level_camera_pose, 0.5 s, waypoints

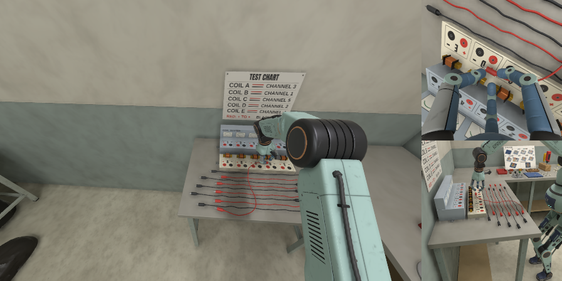R 316 606 533, 31 95 7, -94 29 17, 24, tips 0 -21 146, 17 10 146, -17 10 146. Base. Camera 691, 0 66 75, 100 0 0
R579652383531595507406529517024t500500500i500500500m500500500 B500500500

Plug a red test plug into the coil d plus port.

R576652382551584519417554486025i501500500m499500500
